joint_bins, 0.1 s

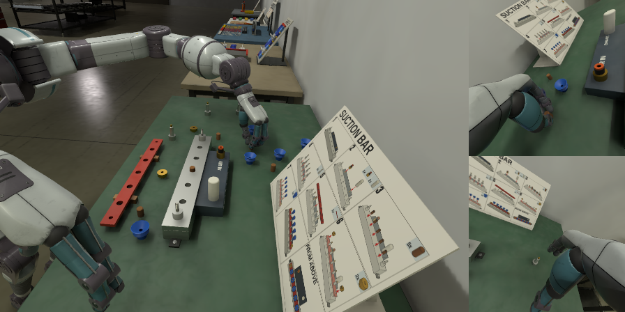R joints 138 59 -83 103 72 -80 48, 809 -311 180, 0 0 -100, 100 -7 0, 119, tips 21 -14 152, 30 130 154, 6 130 155. L joints 138 58 -104 87 93 -50 4, 881 360 30, 0 1 -100, -91 42 0, 5, tips 22 -45 153, 34 -71 155, 9 -72 154. Torso joints 272. Base. Camera 1069 -444 497, -25 80 -54, 94 33 5

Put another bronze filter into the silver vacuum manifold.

128 128 128 128 128 128 128 255 128 128 128 128 128 128 128 128 128 129 128 129 129 128 126 129 0 128 128 128 128 128 128 128 128 128 128 128 128 128
